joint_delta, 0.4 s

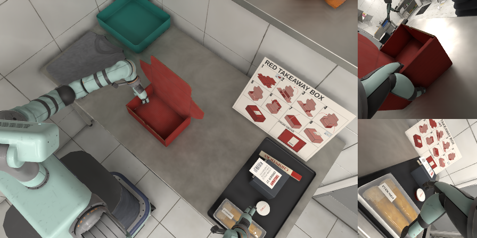R joints -2 44 37 105 79 -96 8, 382 -567 83, 0 -14 -99, 100 3 0, 81, tips 12 -31 90, 18 110 90, 3 110 91. L joints 49 27 -26 72 101 -101 -30, 535 127 17, 0 8 -100, 1 100 8, 4, tips 13 -31 104, 19 -47 104, 4 -48 104. Torso joints 241. Base. Camera 188 -396 1185, 31 25 -92, 65 -76 1

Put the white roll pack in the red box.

R501486494488479519482500t500510507i500493505m500489508 L499500500500499500499497t504478490i498513495m500505497 B500500500
